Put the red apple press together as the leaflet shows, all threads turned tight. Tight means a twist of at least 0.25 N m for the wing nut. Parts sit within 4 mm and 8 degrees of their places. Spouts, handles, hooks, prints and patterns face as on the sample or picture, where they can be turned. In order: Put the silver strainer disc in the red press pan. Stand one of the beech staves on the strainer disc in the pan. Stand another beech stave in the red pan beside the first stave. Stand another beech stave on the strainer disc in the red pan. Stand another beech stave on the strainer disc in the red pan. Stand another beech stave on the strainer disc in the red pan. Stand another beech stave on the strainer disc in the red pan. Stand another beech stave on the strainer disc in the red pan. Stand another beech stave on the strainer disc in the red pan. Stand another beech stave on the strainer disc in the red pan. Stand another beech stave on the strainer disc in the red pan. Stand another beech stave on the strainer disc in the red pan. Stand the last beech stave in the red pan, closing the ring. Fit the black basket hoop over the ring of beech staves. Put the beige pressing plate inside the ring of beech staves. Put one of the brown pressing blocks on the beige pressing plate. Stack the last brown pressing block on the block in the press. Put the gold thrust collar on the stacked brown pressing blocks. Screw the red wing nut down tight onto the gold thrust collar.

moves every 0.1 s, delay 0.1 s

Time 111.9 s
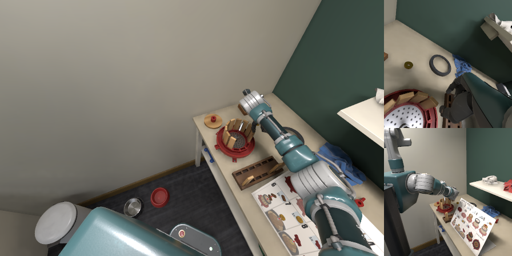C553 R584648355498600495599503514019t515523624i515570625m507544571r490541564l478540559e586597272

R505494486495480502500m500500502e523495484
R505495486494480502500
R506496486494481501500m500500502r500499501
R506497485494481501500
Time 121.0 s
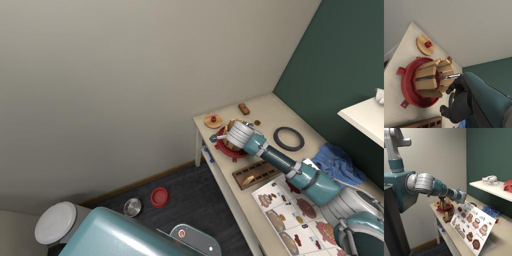C553 R561648339538592497508500600017t515525624i515570625m506543572r490539563l478540558e601598254

R504500456500485513500m500501502
R504502457499485514500r500501502
R504506458498485513500
R504509459497485513500l501499501
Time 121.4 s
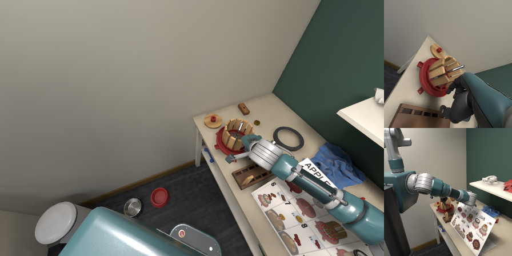C553 R562648321521598503486500599017t515524624i515570625m506544574r490540565l478540559e613593233

R504513461497485513500
R504514465497487512500
R503513473497490510500
R502510481498493507500
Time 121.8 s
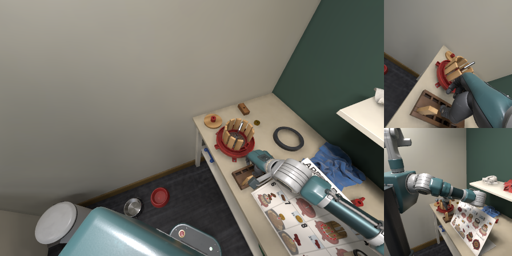C553 R563653306503600501467500594017t515524624i515570625m506544574r490540566l479539560e618585218

R501506490499496504500
hold
hold
hold
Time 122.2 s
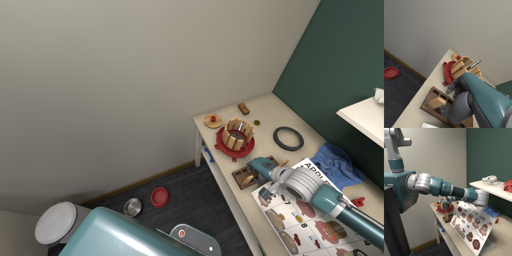C553 R564656303498600500463499593017t515524624i515570625m506544574r490540566l479539560e619583215

hold
R498506499t500502500i500499500e500499503
R498513499500499499500t500504500i500497500
R498516500
R498515500t500503500i500497500
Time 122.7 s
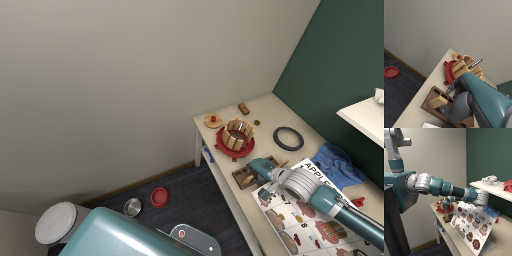C553 R564658303499600500462499593015t515526624i515569625m506544574r490540566l479539560e619584216

R499512500t500503500i500497500
R498508499t500503500i500497500
Rt500503500i500497500
Rt500503500i500497500
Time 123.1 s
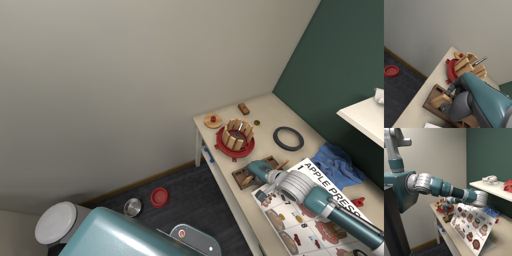C553 R564663303499600500462500592010t515530624i515565625m506544574r490540566l479539560e618586217

Rt500503500i500497500
R499500500t500503500i500496500
Rt500503500i500496500
R499498499t500503500i500496500
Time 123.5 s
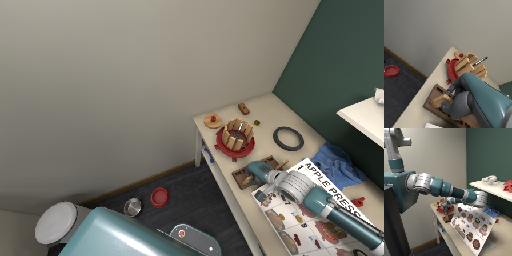C553 R564664303499600500462499592004t515534624i515561625m506544574r490540566l479539560e618586217

R498490499t500503500i501496500
R499482500t500503500i501496500
R501480506500498500500t500499500i500499500
R503483512500496500500t501505498i501495498m500500499r500500499l500501499
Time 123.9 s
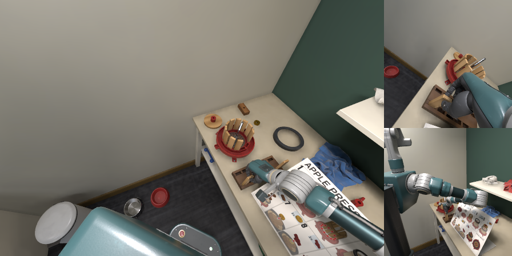C553 R564659303499600500462499592001t515536624i516558626m506544574r490540566l479539560e619584217

R506483525500492500500t501511496i501490496m500500497r500500497l500500497
R509482536500488500500t501514495i502488495l501500497
R512483546500485500500m500500497r500500497l501500497
R513487550501484501500m500500497r500500497l501501497
